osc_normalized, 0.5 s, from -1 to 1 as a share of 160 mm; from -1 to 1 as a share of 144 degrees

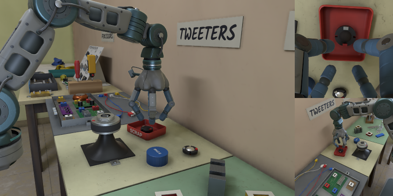R 645 145 70, 1 0 -100, 95 -33 1, 50, tips 0 -34 157, 35 0 157, 0 35 157, -34 0 157. Base. Camera 381 -520 318, 34 91 -25, 94 -35 1

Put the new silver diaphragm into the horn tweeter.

[0.255, -0.625, 0.022, -0.001, 0.002, 0.121, 0.36, 0.000, -0.006, 0.000, 0.000, 0.000, 0.000, 0.000, 0.000, 0.000, -0.006, 0.000, 0.000, 0.000, 0.000, 0.000]
